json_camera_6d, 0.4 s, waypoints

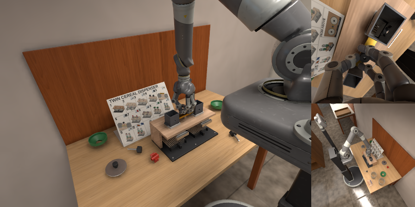R 159 32 903, 9 87 48, 83 20 -51, 25, tips 0 -21 175, 30 -7 174, 0 28 179, -30 -5 174. Base. Camera 678, -8 -87 -48
{"arm": {"position": [0.159, 0.032, 0.903], "rotation": [0.544, -0.446, 0.710, 0.834, 0.199, -0.514], "gripper": 0.025, "thumb": [0.000, -0.021, 0.175], "index": [0.030, -0.007, 0.174], "middle": [0.000, 0.028, 0.179], "ring": [-0.030, -0.005, 0.174]}, "base": [0.000, 0.000, 0.000]}

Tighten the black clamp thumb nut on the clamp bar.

{"arm": {"position": [0.161, 0.032, 0.903], "rotation": [0.897, -0.277, 0.344, 0.433, 0.396, -0.810], "gripper": 0.010, "thumb": [0.000, -0.005, 0.168], "index": [0.030, -0.006, 0.174], "middle": [0.000, 0.010, 0.174], "ring": [-0.030, -0.004, 0.174]}, "base": [0.000, 0.000, 0.000]}
